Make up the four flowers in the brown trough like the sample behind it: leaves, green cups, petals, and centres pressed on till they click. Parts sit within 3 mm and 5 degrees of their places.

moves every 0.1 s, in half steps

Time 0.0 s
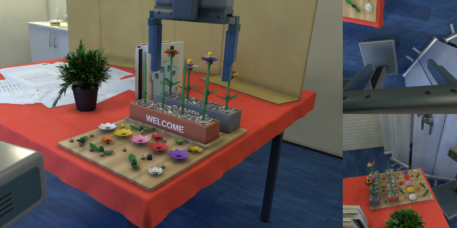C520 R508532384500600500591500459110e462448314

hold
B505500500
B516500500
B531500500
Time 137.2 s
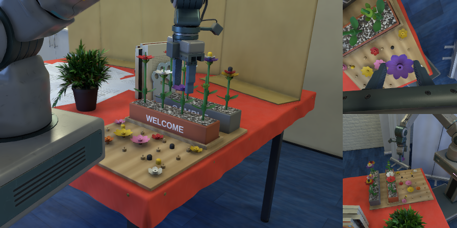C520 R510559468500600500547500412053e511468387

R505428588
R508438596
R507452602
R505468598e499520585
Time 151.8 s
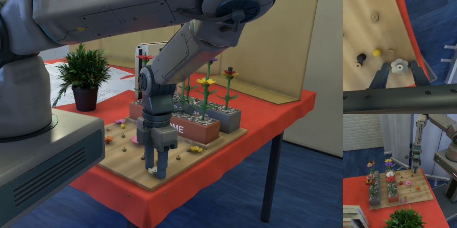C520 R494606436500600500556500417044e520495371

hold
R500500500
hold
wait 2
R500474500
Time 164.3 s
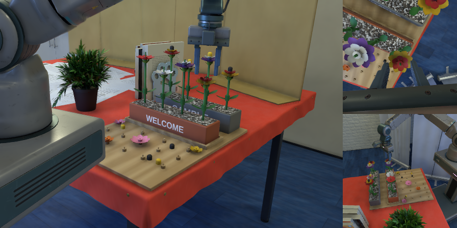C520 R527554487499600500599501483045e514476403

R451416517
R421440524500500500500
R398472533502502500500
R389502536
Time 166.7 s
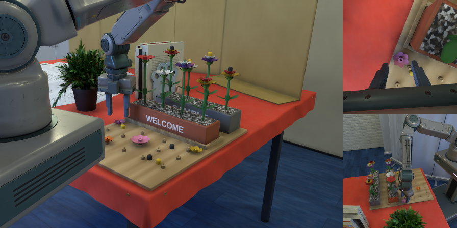C520 R461599515501600505598500479045e500492452

R505540505
R504532503
R502518502
hold
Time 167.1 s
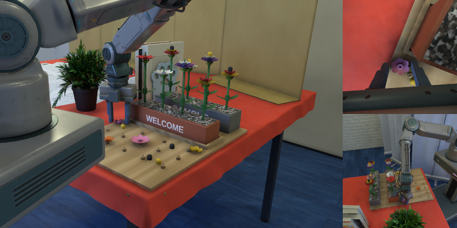C520 R462606516501600505598500479045e500496454

hold
R500500498500500500485
hold
hold
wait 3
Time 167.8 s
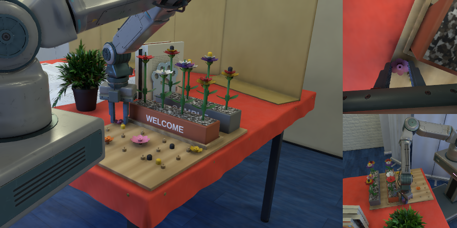C520 R462606516501600505598500479033e500496454

R498470498500504500500
R495438493500510500500
R496408489500520500500
R496388487500528500500
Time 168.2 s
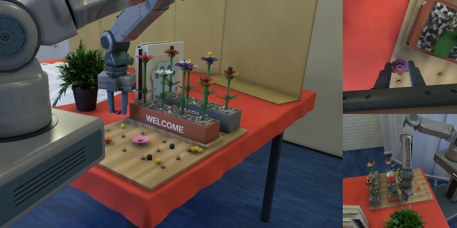C520 R461594515502600505596500471033e500488450

R500378486500536500500
R506378487500540502500
R518380489500544502500
R530382490498546500500
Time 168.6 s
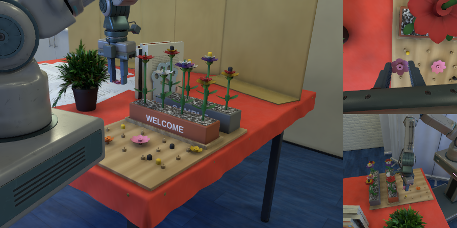C520 R462571512502600504586500448033e497470440

R548390493498546500500
R569404496500546500500
R593428502500544500500
R607454504500540500500
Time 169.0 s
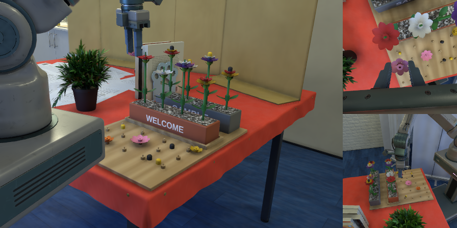C520 R474548511504600503563500422033e496460429

R606492506500536500500
R592524506500530500500
R560548505498524500500
R528556502500516498500
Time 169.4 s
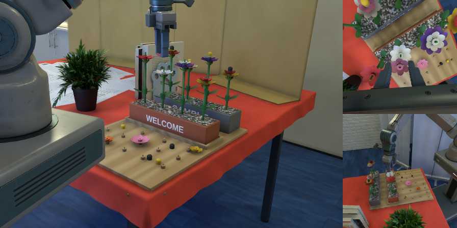C520 R496550512504600501539499408033e500464428

R506536501500508498500
R500512500
hold
hold
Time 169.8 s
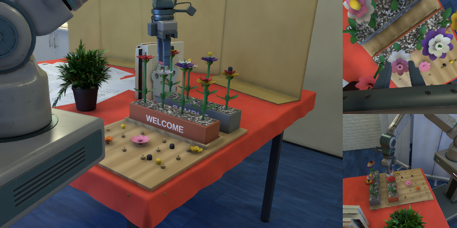C520 R497555512505600501536499407033e500466429

R500502500
R500504500
R500510500
R500512500
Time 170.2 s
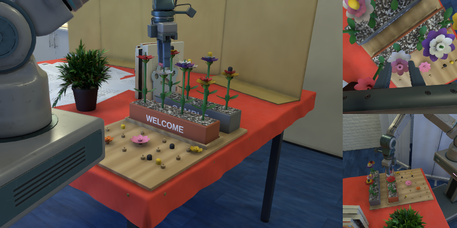C520 R497556512505600501536499407033e500466430

R500508500
R500502500500500500496
R500500500500500500508
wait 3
R500510500
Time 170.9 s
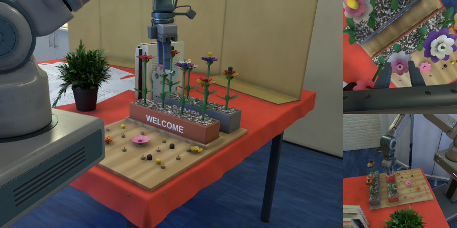C520 R497557512505600501536499407033e501467430

R500520500
R500516500
hold
R498500498
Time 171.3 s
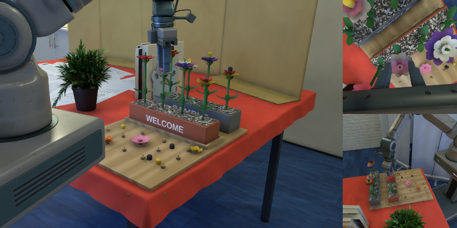C520 R497560512505600501536499407033e501468431

hold
R500500500500500500510
R500500500500500500509
hold
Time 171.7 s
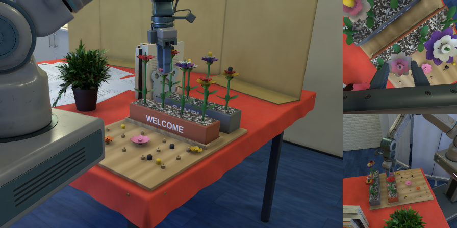C520 R497560512505600501536499407042e501468431

hold
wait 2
R500474500500500502500
R501448496500500502497
R505424481501502504500
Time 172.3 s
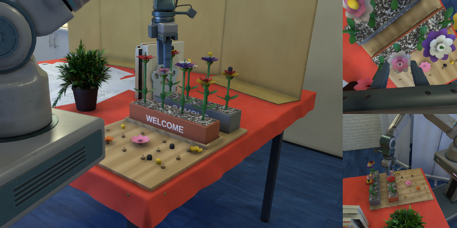C520 R497556512504600501536499407042e501466429

R510416461501502506500
R520438434499500506500
R527474413499500506500
R533508402501502508500
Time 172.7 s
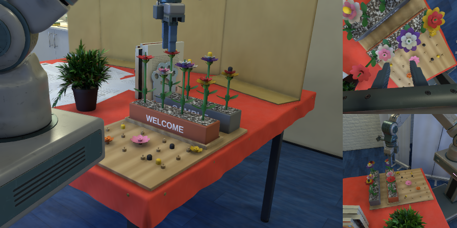C520 R501542498500600502535502406039e500458414

R533532400500502510500
R531546402500502510500
R529550403501502508500
R529552403499502508500
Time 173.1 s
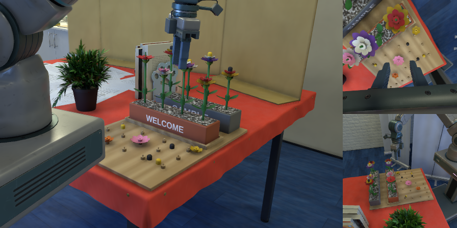C520 R508550477493600503533505406039e504458395

R530556408499502508500
R530570424501500508500e525540441
R529586446501500508500e534554463
R525598480e540562500
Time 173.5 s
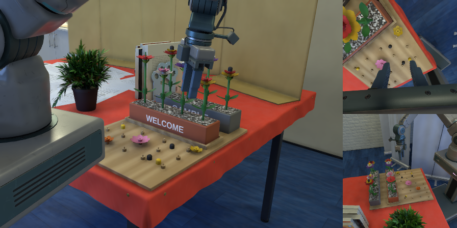C520 R514566460487599504532508406039e509466382

R523606510
R518610525
R518604527
R515584522
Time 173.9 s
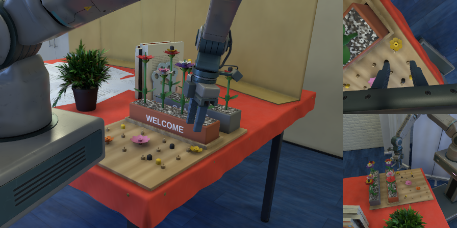C520 R518589464486599503532508406039e518481390

R510560516
R505532507
hold
hold
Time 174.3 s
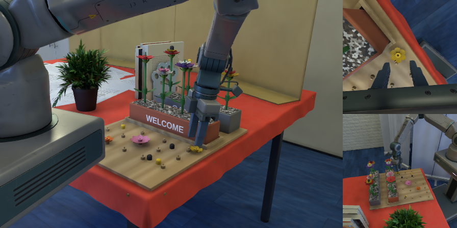C520 R520598466486599503532508406039e520487394

hold
R503520505498500500500
R507538509494500497500
R508542511495500495500
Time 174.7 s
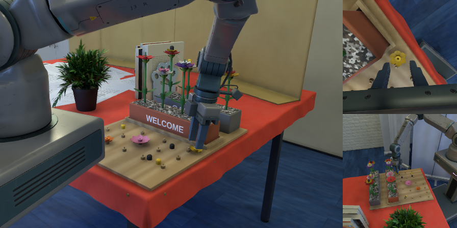C520 R520600466487599502532506405039e521490397

R505532509497500495500
R504518503498500498500
hold
R500500500
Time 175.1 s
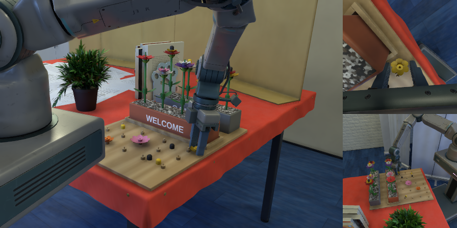C520 R521606468489599500532503405039e521493400

R500498500500500500491
hold
hold
hold
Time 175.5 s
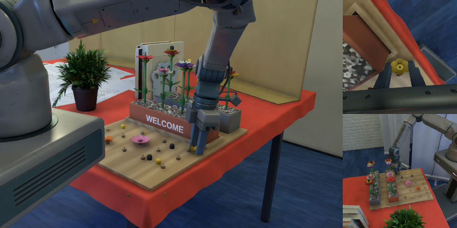C520 R521606468489599500532503405033e521492400

R495480495
R489460490
R479448493
R467444501500498498500
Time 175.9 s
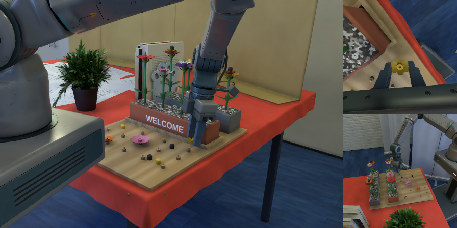C520 R518597467489599500532503405033e520487398

R451432503
R437418503500500498500
R433408502499500496500
R431404504499500496500
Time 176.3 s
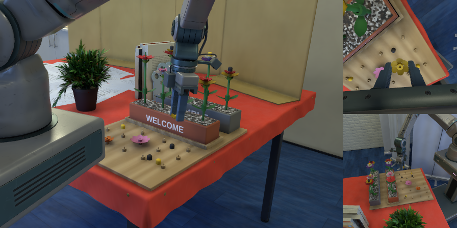C520 R505579467493600499533502406033e513471397

R429404503501500496500
R429404503501500496500
R431402504499500496500
R431402504499498496500
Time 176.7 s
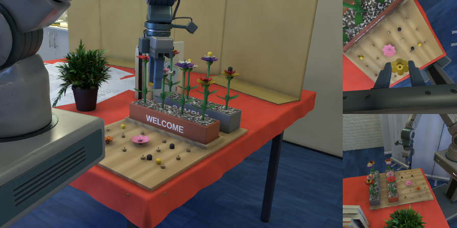C520 R490558468497600499533500406033e500454395

R429404503501498496500e440442481
R431408504501500496500e442450479
R445422502
R459444506500500500500
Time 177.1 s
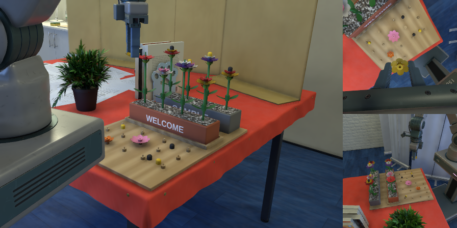C520 R477541468500600500534500406033e487443391

R483474532
R501500561
R512514595500498500500e529528587
R515520614500498498500e534542606
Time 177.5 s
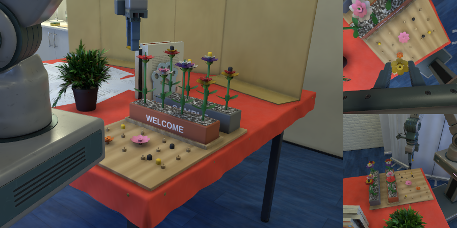C520 R477539484500600500535500406033e489444402

R516522622e529550612
R517520624502500498500e520554610
R517520626503500496500e512558607
R516520622
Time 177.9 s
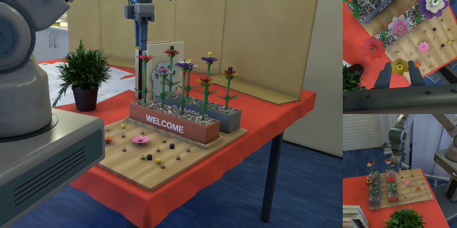C520 R480544511501600499535499406033e494456426

R513516601
R511512574
R506506539502500498500
hold
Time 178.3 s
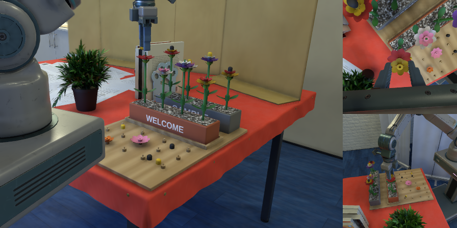C520 R482546524502600500535499406033e493465440

R502498500
hold
hold
hold
R500502500
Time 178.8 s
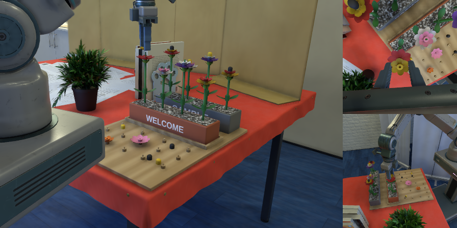C520 R482546524502600500535500406033e493465440

R500506500
R500510500
R500512500
R500508500
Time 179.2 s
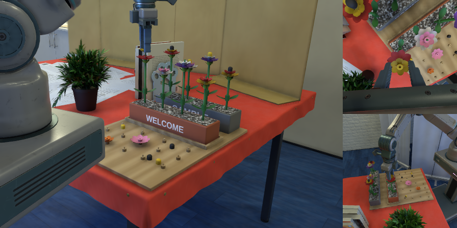C520 R482548524502600500535500406033e493466441

hold
hold
R500512500
R500522500
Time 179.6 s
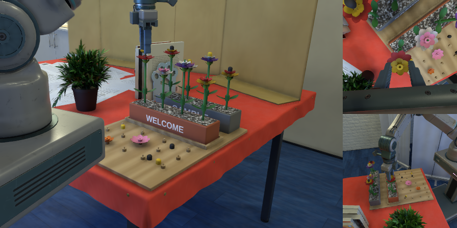C520 R482549524502600500535500406033e494466441

R500518500
hold
R498500500500500500496
R498500500500500500508
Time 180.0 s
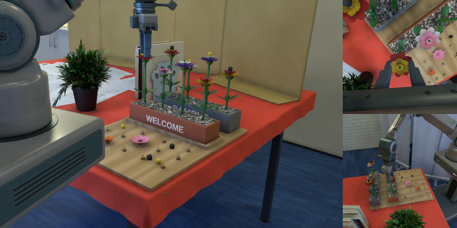C520 R482552524502600500534500406033e494467441

hold
hold
hold
R500500500500498500510
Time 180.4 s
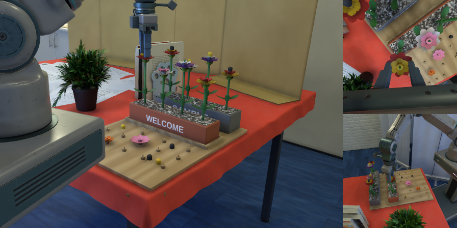C520 R482552524502600500535500406043e494467441

R500500500500498500509
hold
hold
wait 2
R501472496
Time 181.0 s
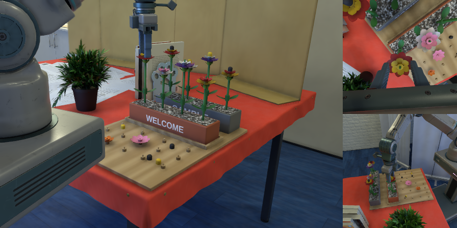C520 R482551524502600500535499406042e494467441

R504450488500496500482
R515458466500492498500
R527484441501490496500
R536520421503486496500
